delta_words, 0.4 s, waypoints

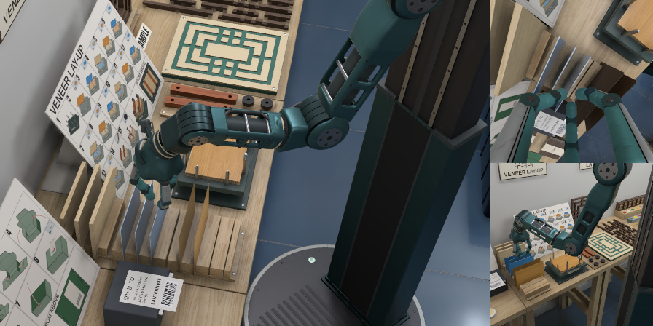R -84 1325 1059, 0 100 0, 99 0 -16, 17, tips 0 -17 152, 14 8 152, -14 8 152. Base. Camera 1487, 5 75 66, 100 -7 0

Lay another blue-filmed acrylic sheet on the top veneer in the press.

R down 35 away 1 tipaway 0 open 1t500501500i500500500m501499500
